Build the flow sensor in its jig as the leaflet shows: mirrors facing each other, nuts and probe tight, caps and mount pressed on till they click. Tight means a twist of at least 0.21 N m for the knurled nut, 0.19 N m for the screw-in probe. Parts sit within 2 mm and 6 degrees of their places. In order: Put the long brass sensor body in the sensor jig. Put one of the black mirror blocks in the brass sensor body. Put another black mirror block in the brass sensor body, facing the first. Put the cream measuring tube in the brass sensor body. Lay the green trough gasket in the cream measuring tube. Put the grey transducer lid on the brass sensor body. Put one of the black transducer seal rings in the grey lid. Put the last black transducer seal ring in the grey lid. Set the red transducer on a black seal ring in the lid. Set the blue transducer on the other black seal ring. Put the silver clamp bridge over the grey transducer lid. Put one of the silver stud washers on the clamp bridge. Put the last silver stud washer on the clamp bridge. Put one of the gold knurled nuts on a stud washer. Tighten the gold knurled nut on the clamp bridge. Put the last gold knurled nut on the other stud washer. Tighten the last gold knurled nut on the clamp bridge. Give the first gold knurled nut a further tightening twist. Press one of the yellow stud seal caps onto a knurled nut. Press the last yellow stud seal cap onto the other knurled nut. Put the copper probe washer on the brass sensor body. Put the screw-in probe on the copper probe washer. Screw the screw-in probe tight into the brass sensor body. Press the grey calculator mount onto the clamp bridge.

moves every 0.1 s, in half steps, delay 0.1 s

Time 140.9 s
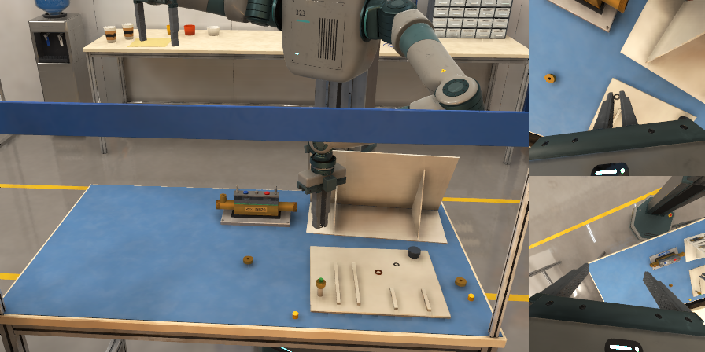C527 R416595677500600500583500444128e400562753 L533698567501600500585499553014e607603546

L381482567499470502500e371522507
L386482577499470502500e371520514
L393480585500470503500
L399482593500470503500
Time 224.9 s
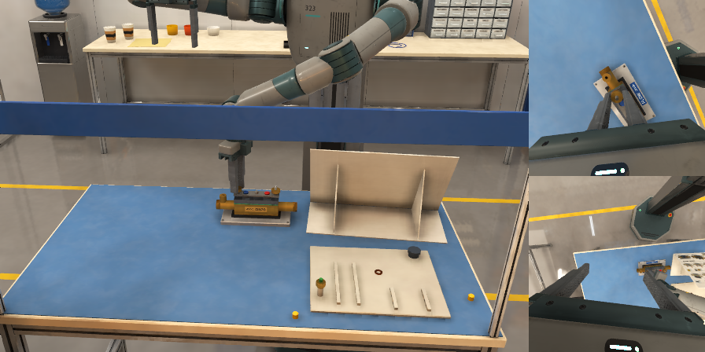C527 R430595669500600500595500468128e395562738 L479698618500600500564500576027e552591604

L503498503500644500500
L503498503500644500500
L503498503500644500500
L503498503500642500500
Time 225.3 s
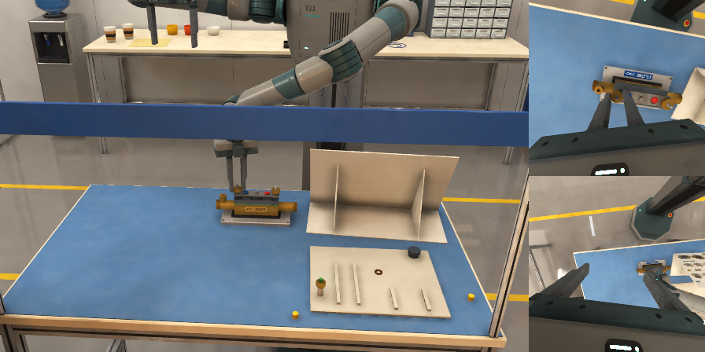C527 R429595669500600500595500468128e395562738 L478698618500600499600500502027e553591603

L503498503500642500500
L503498503501642498500
L503498503500642497500
L503498503498642499500e489498507
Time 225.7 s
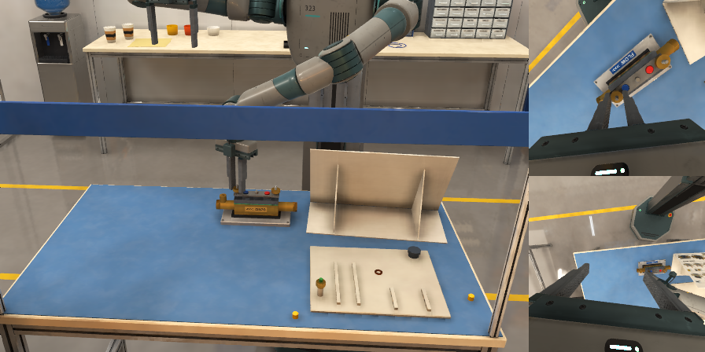C527 R430595669500600500595500468128e395562738 L478698618500600500568500427027e553591603

L503498503500644500500
L503496503500618500500
L504496501500574500500
hold
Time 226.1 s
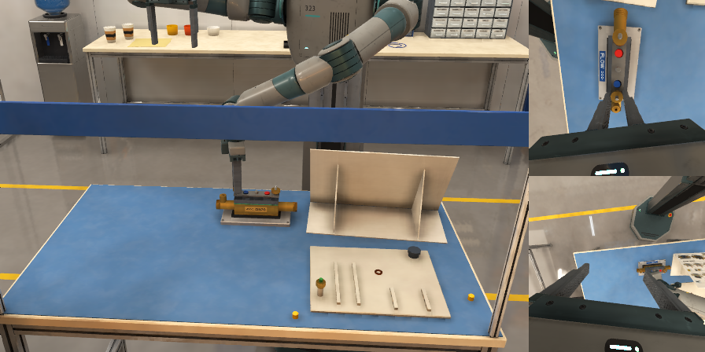C527 R429595669500600500595500468128e395562738 L478698618500600500498500400027e553591604

hold
hold
hold
L503496503500500500515
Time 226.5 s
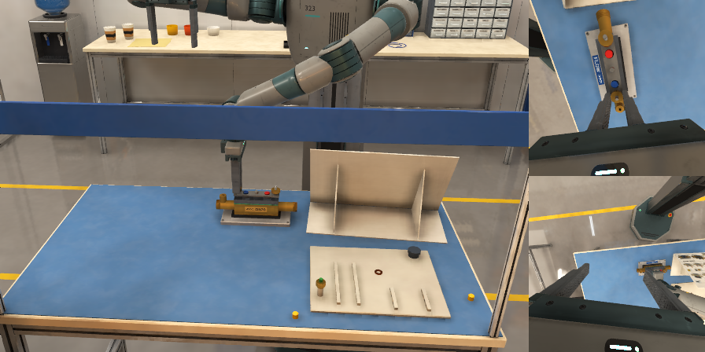C527 R429595669500600500595500468128e395562738 L478698618500600500490500401027e553591603

L503496503500500500507
hold
L503498500
L503498500500492500500
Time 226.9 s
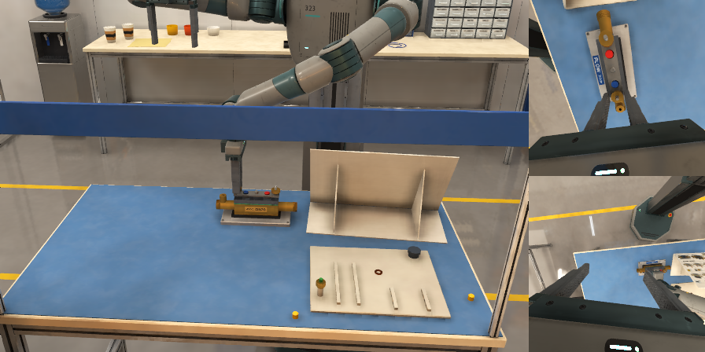C527 R430595669500600500595500468128e395562738 L479698619500600500490500401034e553590604

L502500501500454500500
L502498501500410500500
L503498503499376502500
L504498501499364502500
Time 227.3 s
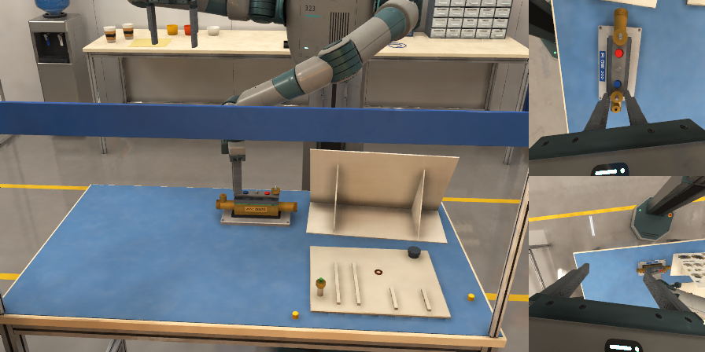C527 R429595669500600500595500468128e395562738 L478698618500600500531500405034e553591604

L504498501499360502500
L502498501500360500500e496500505
L502498501500360500500
L502498501500360500500
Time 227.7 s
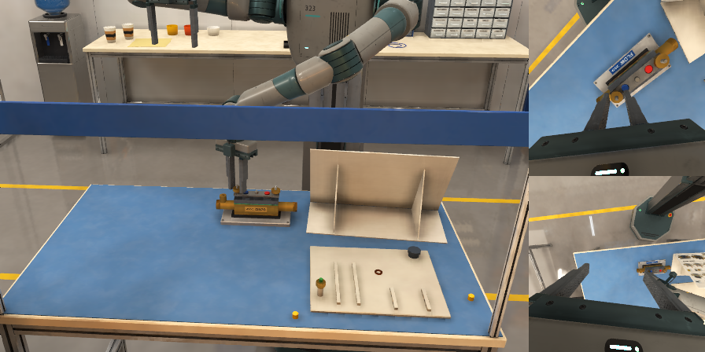C527 R430595669500600500595500468128e395562738 L478698618500600499591500459034e552591604

L503498503500360500500
L503498503499360502500
L504496501499358502500
L504496501499358502500e499500502
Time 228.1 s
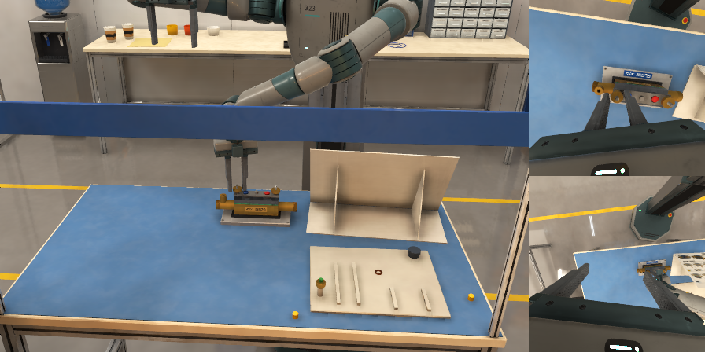C527 R430595669500600500595500468128e395562738 L478698618501600499592500540034e552591604

L504498501502360501500
L502498501502360501500
L502498501499360502500
L502498501499360502500e491500505
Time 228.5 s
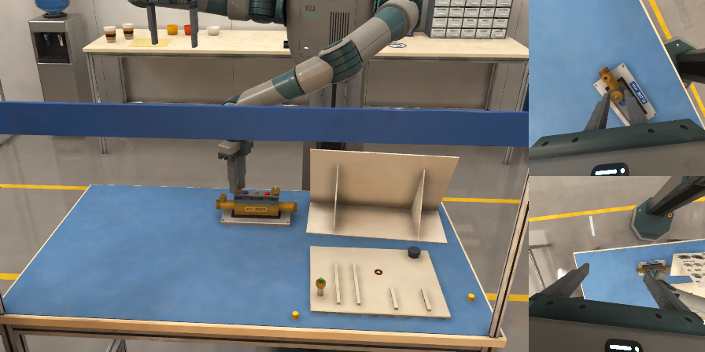C527 R430595669500600500595500468128e395562738 L479698618500600500532500595034e553591604

L503498503499360502500
L503498503500360500500
L504498501500358500500
L503498500500358500500
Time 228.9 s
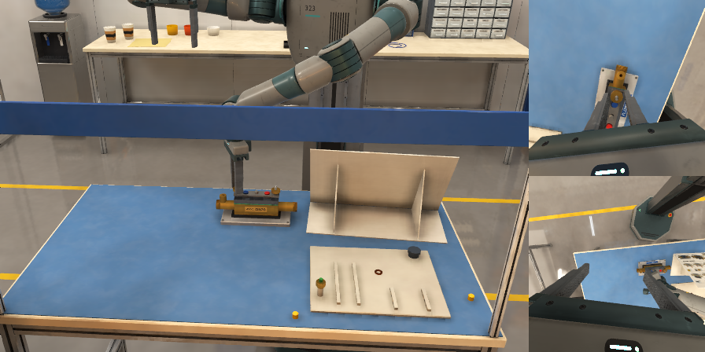C527 R430595669500600500595500468128e395562738 L478698618500600500452500588034e552591604

L503498500499360502500
L502498501499360502500
L503498503499360502500
L503498503500360500500e493502505
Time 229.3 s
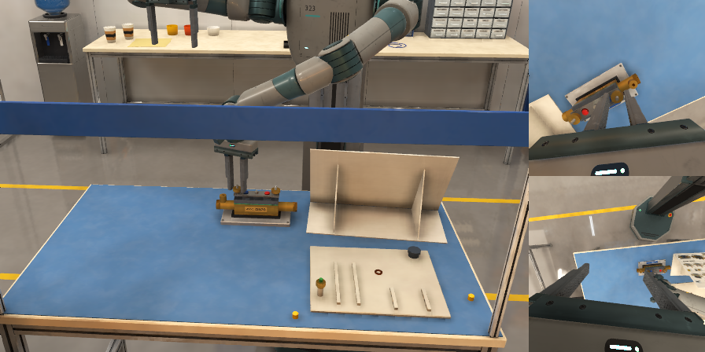C527 R430595669500600500595500468128e395562738 L478698618500600499403500523034e553591603

L503496503500360500500
L502496501500360500500
L502498501500358500500
L504498501500366500500
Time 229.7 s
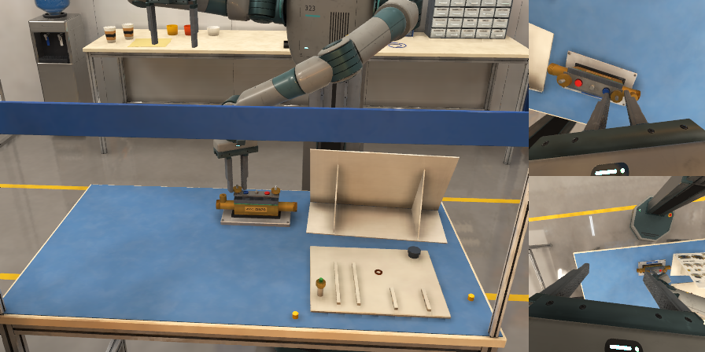C527 R430595669500600500595500468128e395562738 L478698618500600500417500444034e552591604

L504500501500406500500
L504500501499450502488
hold
hold
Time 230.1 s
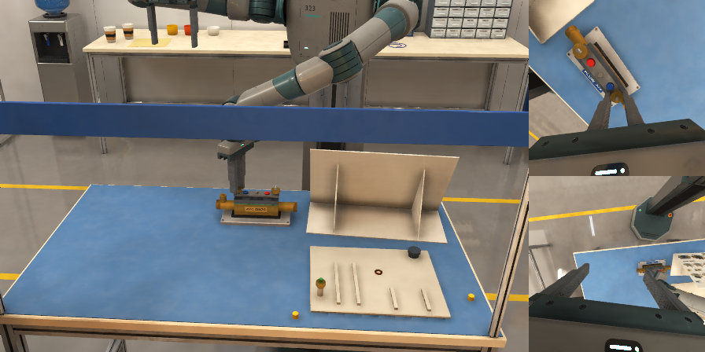C527 R430595669500600500595500468128e395562738 L479698618500600500448500415027e553591603

hold
L503498503500508500494
L503498503500548500500
L503498503500592500500
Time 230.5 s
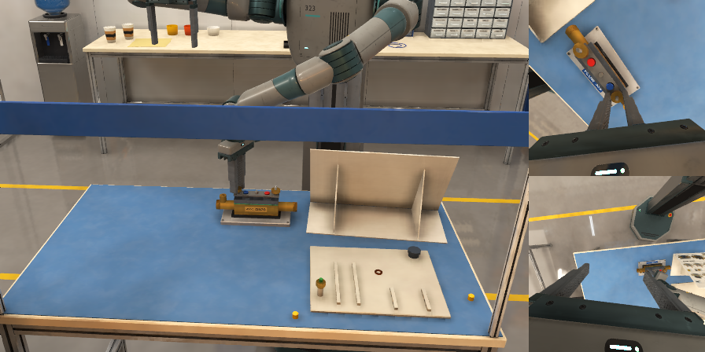C527 R430595669500600500595500468128e395562738 L479698618500600500441500419027e553591603

L503498503500626500500
L503498503500638500500
L503498503500642500500e491498505
L503498503498642499500
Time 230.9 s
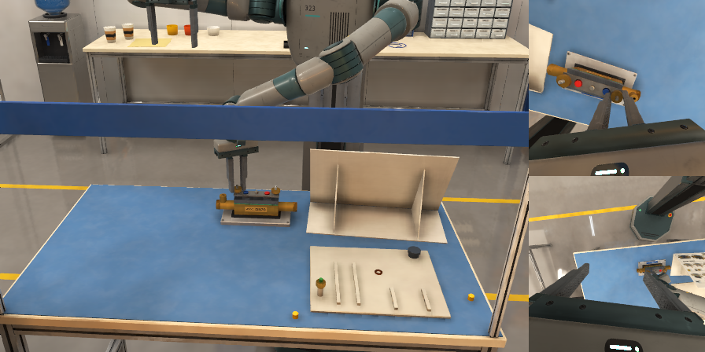C527 R430595669500600500595500468128e395562738 L479698618500600500402500483027e553591603

L503498503498644499500
L503498503498644499500
L503498503501644498500
L503498503501642498500
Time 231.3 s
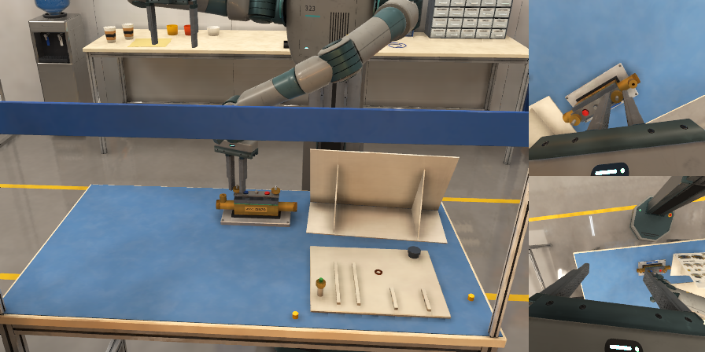C527 R430595669500600500595500468128e395562738 L478698618500600499422500563027e552590604

L503498503501642498500
L503498503500644500500
L503498503500644500500
L503498503500644500500
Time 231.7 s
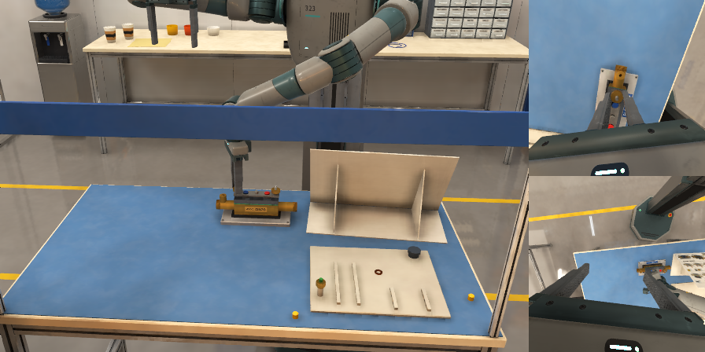C527 R430595669500600500595500468128e395562738 L478698618500600500495500600027e553591604

L503498503500644500500
L503498503500644500500
L503498503500644500500e491498505
L504498501500642500500
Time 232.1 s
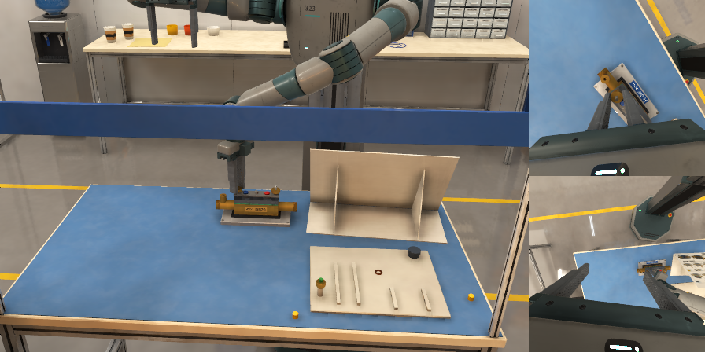C527 R430595669500600500595500468128e395562738 L478699618500600500572500569027e553591603

L503498503498642499500
L504498501498644499500
L504498501498644499500
L503496503501644498500
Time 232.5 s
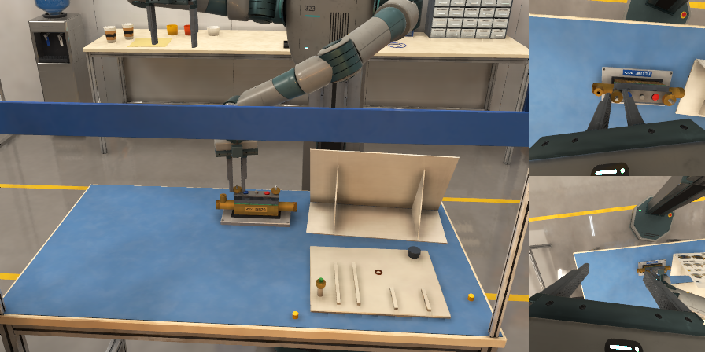C527 R429595669500600500595500468128e395562738 L478699618500600499600500492027e552590604

L502496501501642498500
L502496501501644498500
L502496501500644500500
L502496501500644500500
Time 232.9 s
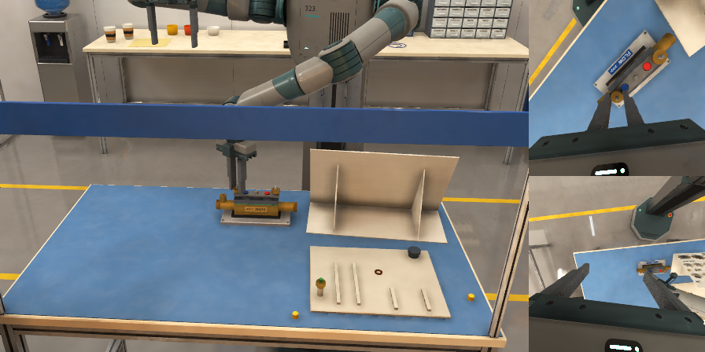C527 R430595669500600500595500468128e395562738 L479699618500600500560500420027e553591604

L502496501500642500500
L502496501500610500500
L502496501499564502500
hold
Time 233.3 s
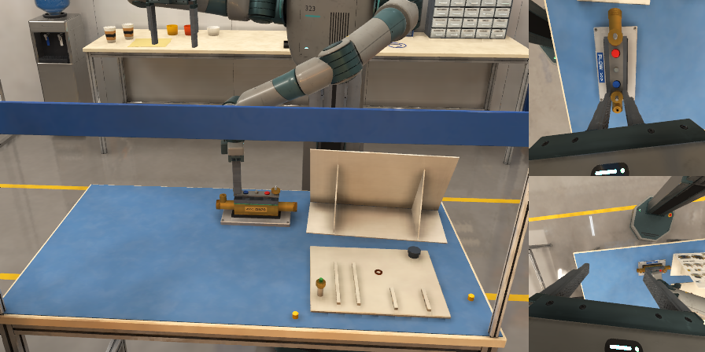C527 R430595669500600500595500468128e395562738 L479699618501600500497500400027e553592604

hold
hold
hold
L503496503500500500514
L502496501500500500507
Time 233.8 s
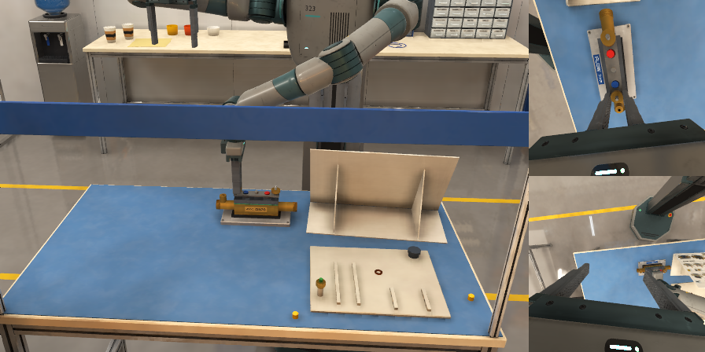C527 R430595669500600500595500468128e395562738 L478699618500600500494500400039e553591604

hold
L504498501
L504498501499486502500e492496504
L504498501499446502500
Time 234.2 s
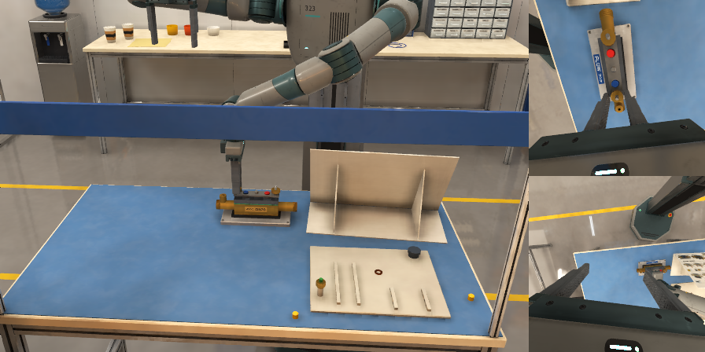C527 R429595669500600500595500468128e395562738 L478698618500600500495500400034e553591604

L504498501500406500500
L504498501500378500500
L502498501500368500500
L502498501500364500500
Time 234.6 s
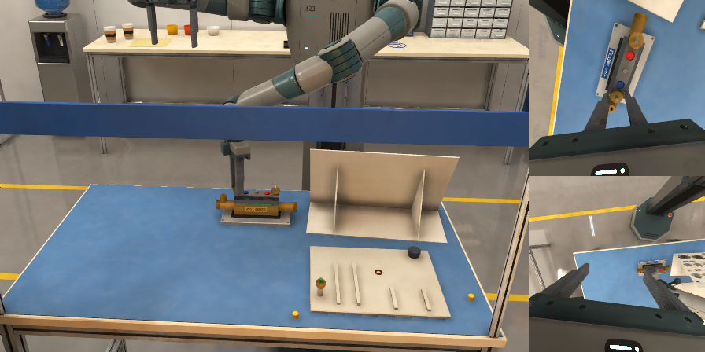C527 R430595669500600500595500468128e395562738 L479698618500600500555499416034e552591604

L503498503499364502500
L504498501499364502500
L504498501499364502500
L503498500500364500500e493500505
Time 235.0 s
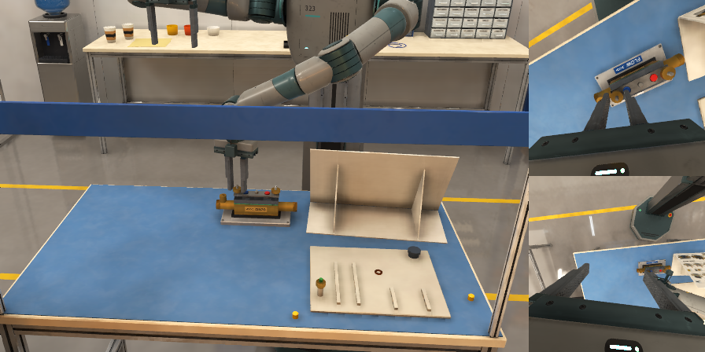C527 R430595669500600500595500468128e395562738 L479698618500600499598500482034e553591604

L502498501502364501500
L502498501500364500500
L503498503499364502500
L503498503499364502500
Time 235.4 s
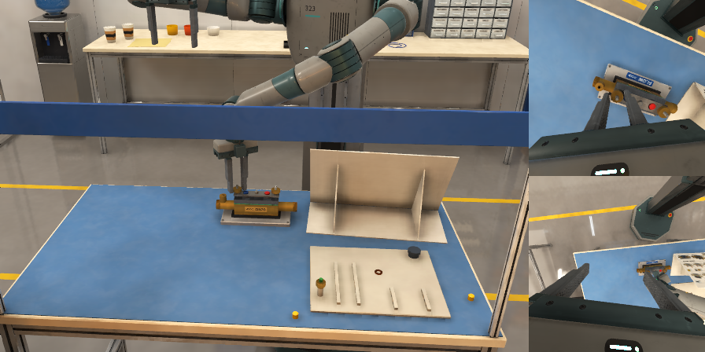C527 R429595669500600500595500468128e395562738 L478699618501600500581500558034e552591604

L503498503499364502500
L504498501499364502500
L504498501500364500500
L502498501500364500500
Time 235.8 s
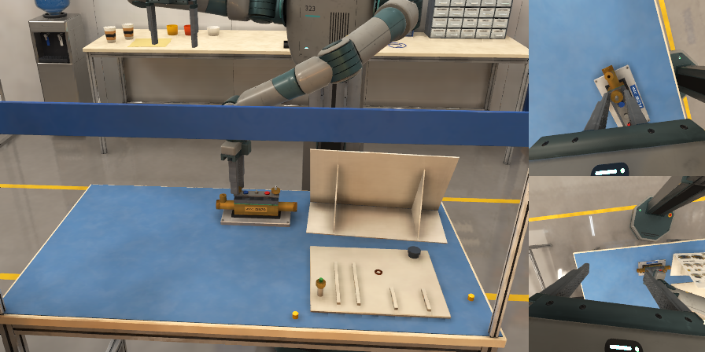C527 R430595669500600500595500468128e395562738 L479699618501600499514501599034e552591604

L502498501499364502500e493500505
L502498501499366502500
L503496503499366502500
L503496503499364502500
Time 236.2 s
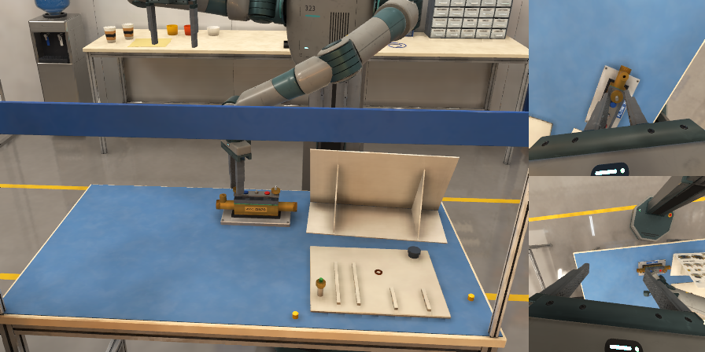C527 R429595669500600500595500468128e395562738 L478699618500600499439501579034e552591604

L504498501499364502500
L503498500500364500500
L503498500500364500500e493502505
L502498501500364500500
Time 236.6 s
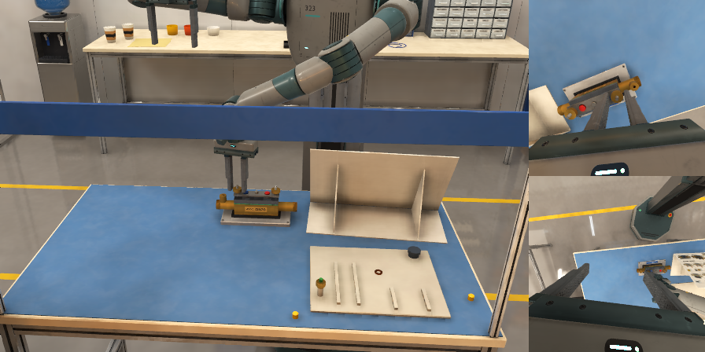C527 R430595669500600500595500468128e395562738 L479698618501600500401501510034e552591604

L503498503499378502500
L503500503499418502500
hold
L504500501500486500500
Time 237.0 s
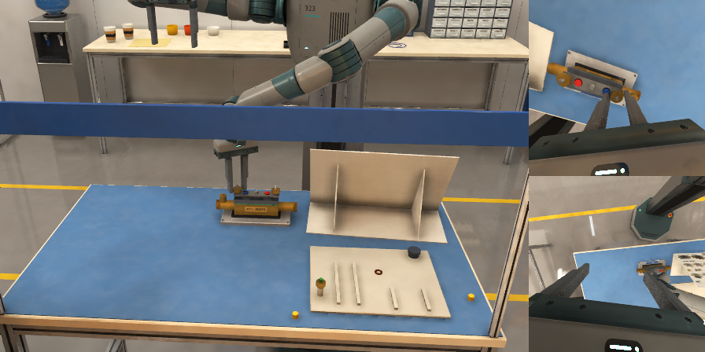C527 R430595669500600500595500468128e395562738 L478699618500600499410500457034e552591604

hold
hold
L502498501500500500483
hold
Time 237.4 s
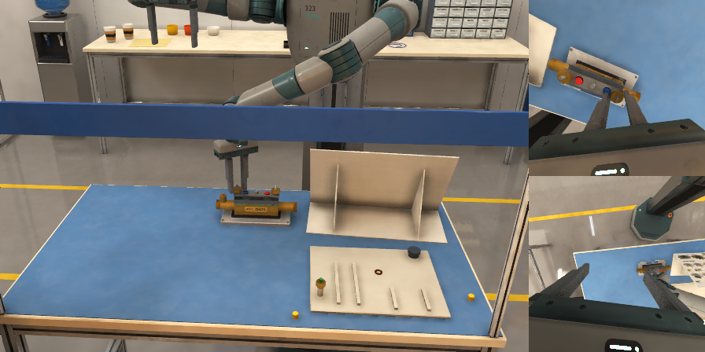C527 R430595669500600500595500468128e395562738 L479699618500600500411500455027e552591604

hold
hold
L503496503500514500500
L503496503500552500500
L503496503500590500500
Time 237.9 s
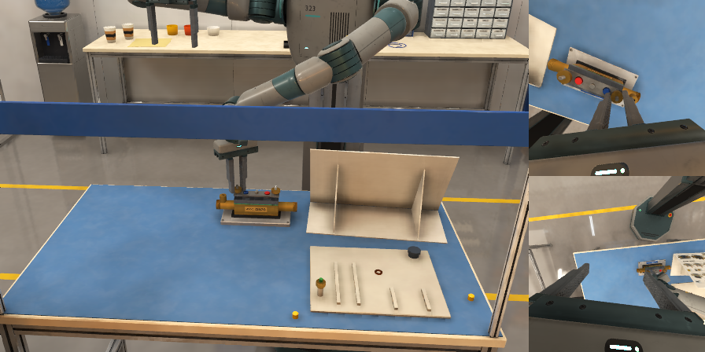C527 R430595669500600500595500468128e395562738 L479699618500600499409500459027e552591604

L503496503500616500500
L503496503500626500500
L503496503500628500500
L503496503500630500500
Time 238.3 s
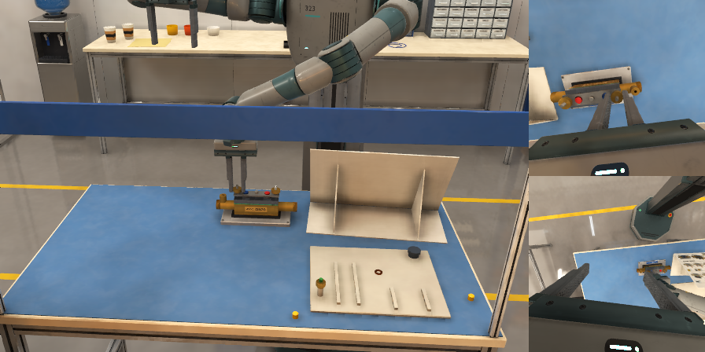C527 R429595669500600500595500468128e395562738 L478699618500600499403500524027e553591604

L503496503500630500500
L503496503501630498500
L503496503501628498500
L503496503501628498500e496498505
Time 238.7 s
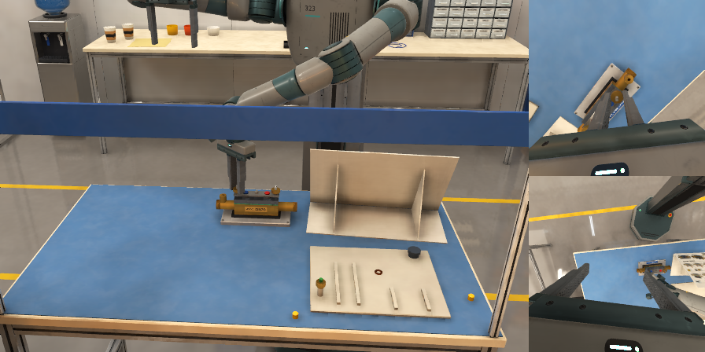C527 R429595669500600500595500468128e395562738 L478699618500600500447500585027e553592604

L503496503500630500500
L504496501500632500500
L503496500500632500500
L503496500500632500500
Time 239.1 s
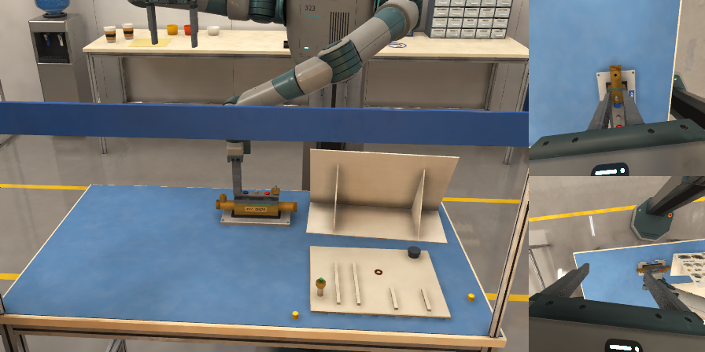C527 R430595669500600500595500468128e395562738 L479699618500600500519500598028e552591604

L503496500500632500500
L503498500500632500500
L503498500500632500500
L502498501500632500500
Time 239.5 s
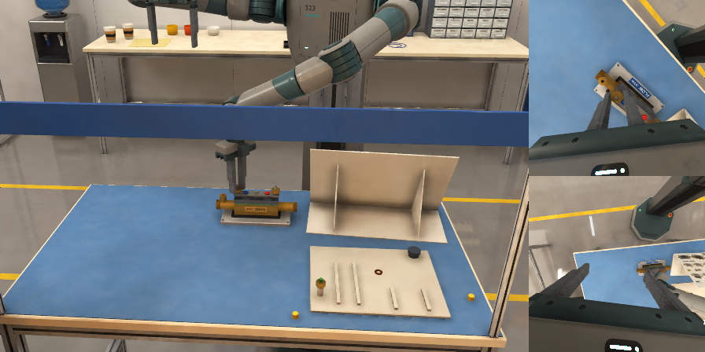C527 R430595669500600500595500468128e395562738 L479699618500600500582500557029e553591604

L503498503500632500500
L503498503500632500500
L503498503500632500500e495498503
L503498503500630500500
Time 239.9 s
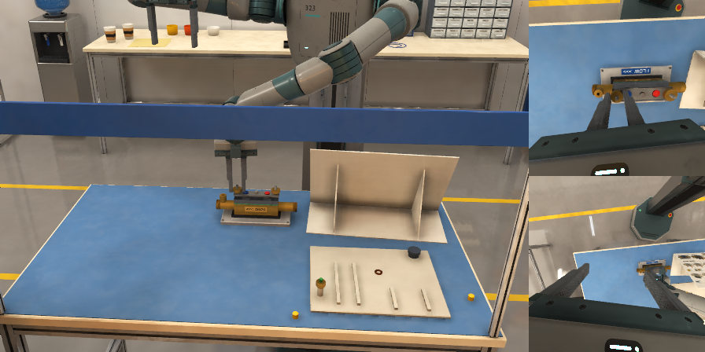C527 R429595669500600500595500468128e395562738 L478699618500600500599500484028e553591604

L503498503500632500500
L504498501500620500500
L503498500500580500500
L503498500500542500500
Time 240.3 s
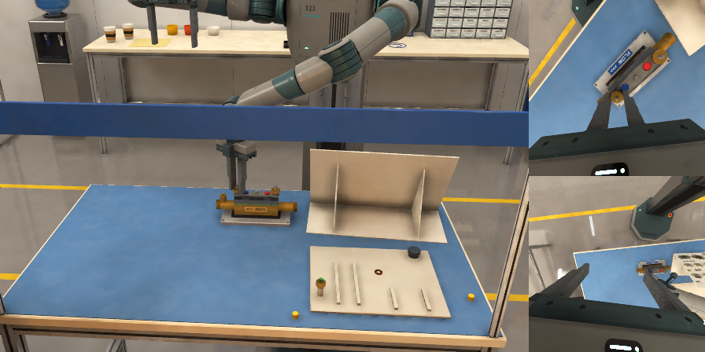C527 R430595669500600500595500468128e395562738 L478699618500600500564500423028e553591604

hold
hold
hold
hold
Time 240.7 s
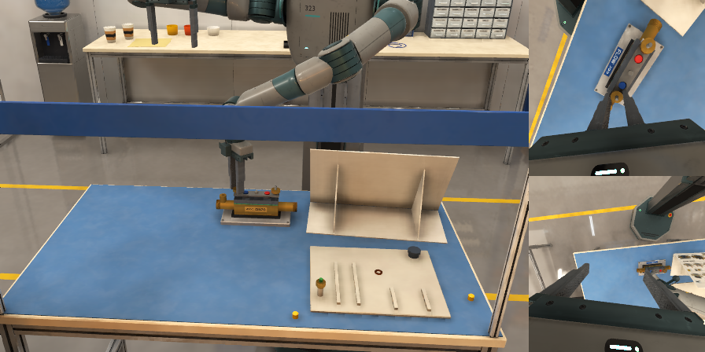C527 R429595669500600500595500468128e395562738 L478699618500600500555500417027e553591604

hold
L504498501500524500500
L504498501500544500500
L504498501500542500500
hold
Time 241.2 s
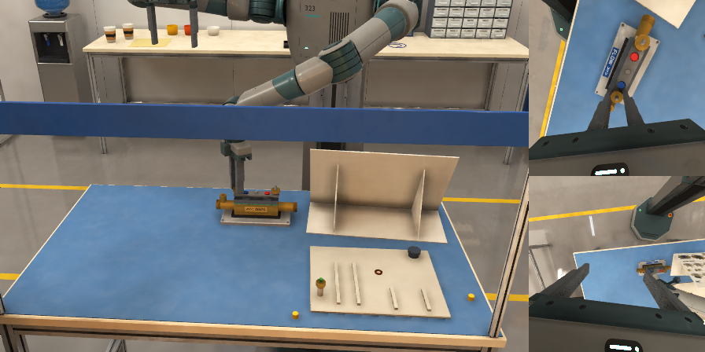C527 R429595669500600500595500468128e395562738 L478699618500600500541500409027e553591604

hold
hold
hold
L504498501498504499515
L504498501498504499507
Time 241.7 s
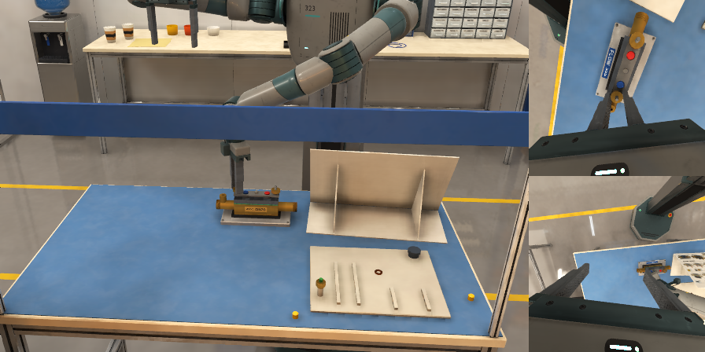C527 R430595669500600500595500468128e395562738 L478699618500600500538500407027e553591604

hold
hold
L502494501
L502482501
